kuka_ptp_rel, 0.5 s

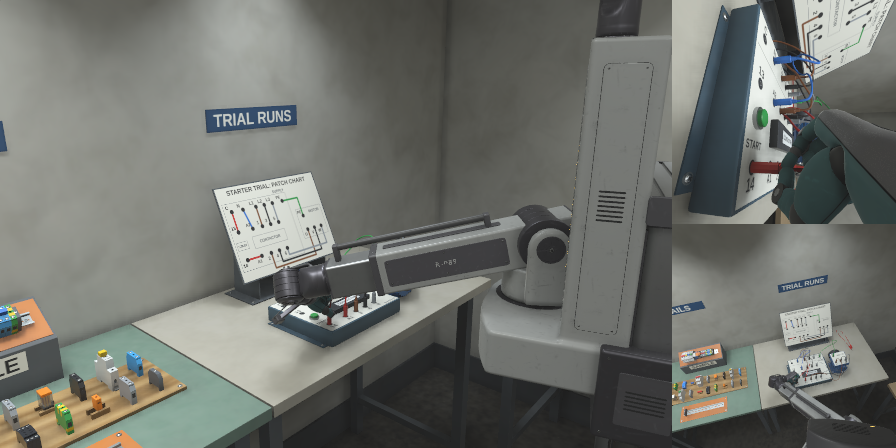R joints -18 76 83 -56 -102 62, 540 -15 76, -50 -49 -71, 57 -81 15, 0, tips 17 42 101, 20 51 100, 7 33 70, -8 29 64, -17 31 57. Torso joints 705. Base. Camera -24 1166 667, 41 -87 -26, -91 -42 -1

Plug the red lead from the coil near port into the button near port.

PTP_REL {A1 -0.22, A2 1.62, A3 -3.4, A4 -0.23, A5 -1.04, A6 -1.19}
GRIP(8.7)
SET_thumb({thumb_x -3.2, thumb_y -28.3, thumb_z 11.6})
SET_index({index_x -6.2, index_y 31.6, index_z 14.0})
SET_middle({middle_x 0.0, middle_y 1.9, middle_z 11.8})
SET_ring({ring_x -0.1, ring_y 0.9, ring_z 10.5})
SET_little({little_x -1.5, little_y 0.9, little_z 8.3})
